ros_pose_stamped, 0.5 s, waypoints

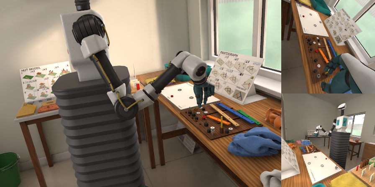R 447 -191 201, 0 0 -100, 61 79 0, 28, tips 15 25 124, 24 68 125, 6 69 125, -10 40 66, -21 39 59. Base. Camera 107 -1152 634, 7 94 -34, 99 -12 -12
pose: {position: {x: 0.4466, y: -0.1913, z: 0.2015}, orientation: {x: -0.323, y: -0.947, z: -0.001, w: 0.000}}
gripper: {position: 0.0281}
thumb: {thumb_x: 0.0150, thumb_y: 0.0254, thumb_z: 0.1244}
index: {index_x: 0.0237, index_y: 0.0683, index_z: 0.1254}
middle: {middle_x: 0.0060, middle_y: 0.0686, middle_z: 0.1254}
ring: {ring_x: -0.0100, ring_y: 0.0398, ring_z: 0.0656}
little: {little_x: -0.0213, little_y: 0.0387, little_z: 0.0592}
base: {forward: 0.0000, left: 0.0000, turn_left: 0.000}

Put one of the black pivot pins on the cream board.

pose: {position: {x: 0.4475, y: -0.1919, z: 0.2007}, orientation: {x: -0.323, y: -0.946, z: 0.000, w: 0.001}}
gripper: {position: 0.0280}
thumb: {thumb_x: 0.0151, thumb_y: 0.0262, thumb_z: 0.1240}
index: {index_x: 0.0237, index_y: 0.0684, index_z: 0.1254}
middle: {middle_x: 0.0060, middle_y: 0.0687, middle_z: 0.1253}
ring: {ring_x: -0.0101, ring_y: 0.0399, ring_z: 0.0655}
little: {little_x: -0.0210, little_y: 0.0387, little_z: 0.0590}
base: {forward: 0.0600, left: 0.1033, turn_left: 0.001}
